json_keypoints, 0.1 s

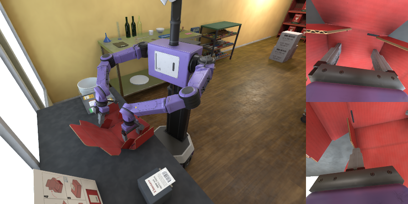R 607 -137 93, 27 -1 -96, 7 100 1, 0. L 522 42 15, 0 0 -100, 100 -7 0, 88. Base. Camera 908 563 763, -60 -52 -61, -65 76 -2
{"right": {"points": [573.9, -135.4, 208.9, 606.0, -146.7, 93.4, 607.3, -126.7, 93.5]}, "left": {"points": [521.8, 42.6, 134.7, 575.6, 38.4, 14.8, 468.3, 46.4, 14.7]}, "base": [0.0, 0.0, 0.000]}

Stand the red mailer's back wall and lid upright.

{"right": {"points": [526.3, -127.7, 197.7, 569.4, -140.0, 85.9, 570.7, -120.0, 86.0]}, "left": {"points": [522.2, 42.8, 115.6, 576.2, 39.0, -4.4, 468.4, 46.1, -4.5]}}
